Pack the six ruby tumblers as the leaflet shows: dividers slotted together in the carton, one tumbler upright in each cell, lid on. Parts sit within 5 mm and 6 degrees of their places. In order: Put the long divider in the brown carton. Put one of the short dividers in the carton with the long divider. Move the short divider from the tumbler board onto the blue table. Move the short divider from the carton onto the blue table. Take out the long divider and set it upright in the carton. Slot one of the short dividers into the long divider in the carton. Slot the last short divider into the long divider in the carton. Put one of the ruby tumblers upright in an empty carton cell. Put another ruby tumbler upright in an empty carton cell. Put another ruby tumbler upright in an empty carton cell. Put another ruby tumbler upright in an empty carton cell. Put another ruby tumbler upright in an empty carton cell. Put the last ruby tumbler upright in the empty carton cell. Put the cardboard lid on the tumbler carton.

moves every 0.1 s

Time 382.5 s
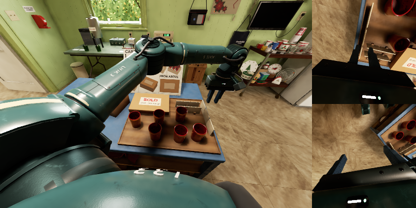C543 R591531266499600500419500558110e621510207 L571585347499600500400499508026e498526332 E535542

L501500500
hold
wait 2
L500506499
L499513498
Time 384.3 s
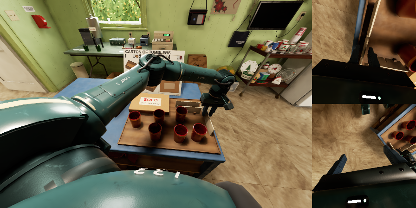C543 R591531266499600500419500558110e622510207 L571607345500600500400500509026e498537334 E535542

hold
L500500500500500500474
hold
hold
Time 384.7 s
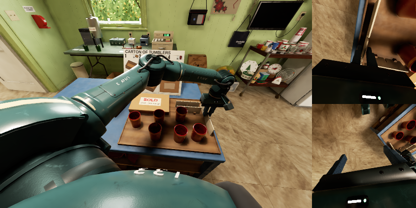C543 R591531266499600500419500558110e622510207 L571607345500600500400500509012e498537334 E535542

hold
hold
hold
hold
hold
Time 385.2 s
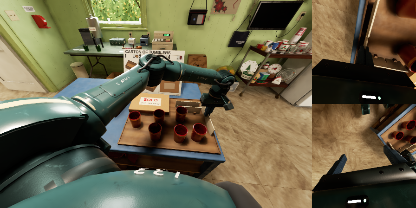C543 R591531266499600500419500558110e622510207 L571607345500600500400500509002e498537334 E535542

L500487500
L500472500
L500461500
L498458500
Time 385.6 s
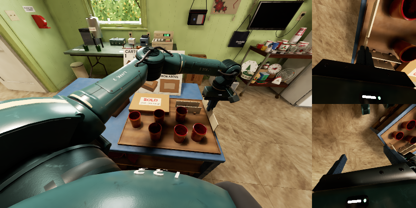C543 R591531266499600500419500558110e622510207 L571595345501600500400501509002e497532334 E535542

L493458502500498500500
L485462503500496500500
L469474507500492500500
L455488510500489500500
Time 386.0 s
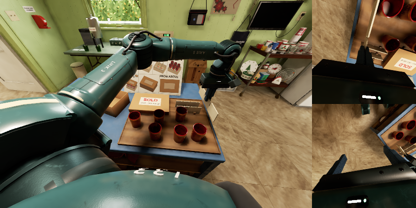C543 R591531266499600500419500558110e621510207 L563581347501600501400501502002e488524337 E535542

L447497512499487501500
L446500512499486501500e449495512
L446500512500486501500e448496508
L446501512500486500500e448497504
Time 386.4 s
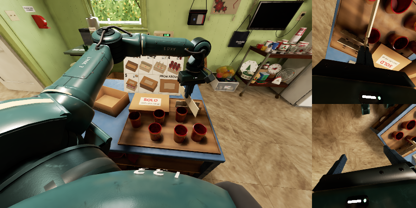C543 R591531266499600500419500558110e622510207 L540580352501600501402501482002e466521343 E535542

L446501512499486500500
L446500512499487501500
L447500512500487501500
L447501512500486500500
